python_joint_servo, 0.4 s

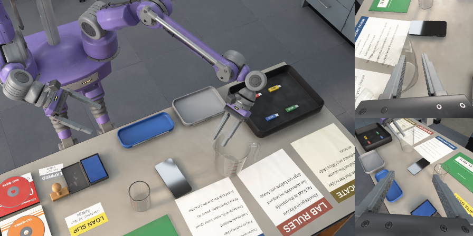R joints 1 -10 110 57 57 110, 427 -17 282, 48 70 -53, 77 -63 -12, 80. L joints 31 50 103 49 92 72, 598 362 130, 26 -66 -70, -95 -29 -8, 32. Torso joints 279. Camera 1191 -144 1302, -51 29 -81, 46 89 2
right.servo_j([0.019, -0.174, 1.928, 0.999, 0.999, 1.916])
right.gripper.move(0.080)
left.servo_j([0.538, 0.867, 1.799, 0.851, 1.607, 1.254])
left.gripper.move(0.032)
torso.move(0.279)

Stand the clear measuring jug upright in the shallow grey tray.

left.servo_j([0.537, 0.878, 1.814, 0.849, 1.606, 1.255])
